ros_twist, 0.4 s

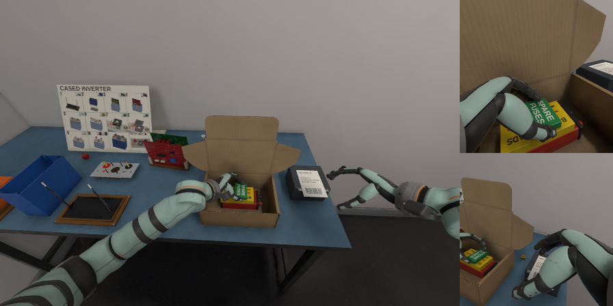R 425 -241 205, 14 64 -76, 98 -1 17, 68, tips 13 -1 105, 18 79 105, 3 80 106. L 507 -8 74, 7 -67 -74, -100 1 -10, 50, tips 13 -9 105, 18 -66 105, 3 -76 106. Base. Camera 149 4 569, 74 5 -67, 5 -100 -1

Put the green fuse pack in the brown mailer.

right_twist: {linear: {x: 0.000, y: 0.000, z: 0.000}, angular: {x: 0.00, y: 0.00, z: 0.00}}
right_gripper: {position: 0.066}
right_thumb: {thumb_x: 0.000, thumb_y: 0.005, thumb_z: 0.000}
right_index: {index_x: 0.000, index_y: -0.007, index_z: 0.000}
right_middle: {middle_x: 0.000, middle_y: -0.007, middle_z: 0.000}
left_twist: {linear: {x: 0.000, y: 0.000, z: 0.000}, angular: {x: 0.00, y: 0.00, z: 0.00}}
left_gripper: {position: 0.035}
left_thumb: {thumb_x: 0.002, thumb_y: 0.005, thumb_z: 0.000}
left_index: {index_x: 0.002, index_y: 0.002, index_z: 0.000}
left_middle: {middle_x: -0.002, middle_y: -0.003, middle_z: 0.000}
cmd_vel: {linear: {x: 0.000, y: 0.000}, angular: {z: 0.000}}
